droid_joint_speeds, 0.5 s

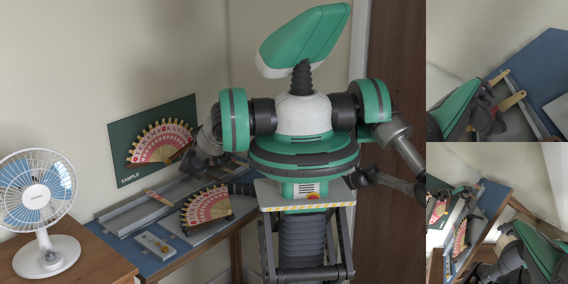R joints -55 24 5 134 80 -49 25, 181 -84 108, -17 96 -23, 85 2 -53, 96, tips 15 -12 123, 21 106 124, 4 106 125, -13 107 122, -28 104 102. L joints 32 25 -20 67 59 -65 -48, 559 222 36, -2 -1 -100, -65 76 0, 18, tips 17 -24 107, 17 -70 107, 7 -43 74, -10 -40 66, -21 -39 59. Torso joints 338. Base. Camera -1293 283 1015, 91 -1 -42, -4 -100 -6

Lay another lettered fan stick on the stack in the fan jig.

[0.00, 0.00, 0.00, 0.00, 0.00, 0.00, 0.00, 0.00, 0.000, 0.000, 0.000, 0.000, 0.000, 0.000, 0.000, 0.000, 0.000, 0.000, 0.000, 0.000, 0.000, 0.000, 0.000, 0.02, -0.01, 0.00, -0.07, 0.01, 0.01, -0.04, 0.81, 0.000, 0.000, 0.000, 0.000, 0.000, 0.000, 0.000, 0.000, 0.000, 0.000, 0.000, 0.000, 0.000, 0.000, 0.000, 0.000, 0.000, 0.000, 0.000]
